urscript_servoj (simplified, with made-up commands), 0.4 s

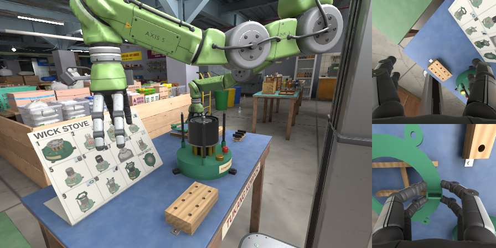R joints 8 20 26 36 150 99 -36, 582 -267 841, 0 0 -100, -100 4 0, 24, tips 18 -20 146, 18 19 145, -18 19 146, -18 -21 146. L joints 42 -20 88 44 122 146 -148, 386 471 1057, 0 0 -100, 68 -74 0, 126, tips 18 83 141, 18 -82 142, -18 -82 142, -18 83 142. Torso joints 833. Base. Camera 39 728 1186, 51 -81 -28, -85 -52 -4
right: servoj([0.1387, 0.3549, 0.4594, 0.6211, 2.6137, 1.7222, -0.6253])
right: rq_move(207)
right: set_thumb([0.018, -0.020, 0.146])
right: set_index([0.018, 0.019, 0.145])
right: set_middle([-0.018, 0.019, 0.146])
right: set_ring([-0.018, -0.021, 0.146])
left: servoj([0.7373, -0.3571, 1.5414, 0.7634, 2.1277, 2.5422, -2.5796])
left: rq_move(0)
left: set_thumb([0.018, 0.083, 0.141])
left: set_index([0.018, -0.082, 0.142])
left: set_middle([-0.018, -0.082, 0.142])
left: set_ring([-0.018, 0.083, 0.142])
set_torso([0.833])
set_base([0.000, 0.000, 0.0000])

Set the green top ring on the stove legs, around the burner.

right: servoj([0.0213, -0.0353, 0.7865, 1.0080, 2.3775, 2.1785, -0.7449])
right: rq_move(237)
right: set_thumb([0.018, 0.002, 0.136])
right: set_index([0.018, -0.013, 0.129])
right: set_middle([-0.018, -0.015, 0.128])
right: set_ring([-0.018, 0.014, 0.129])
left: servoj([0.7363, -0.3531, 1.5148, 0.7803, 2.1369, 2.5302, -2.5689])
left: set_index([0.018, -0.083, 0.142])
set_torso([0.838])
set_base([0.000, 0.000, -0.0002])
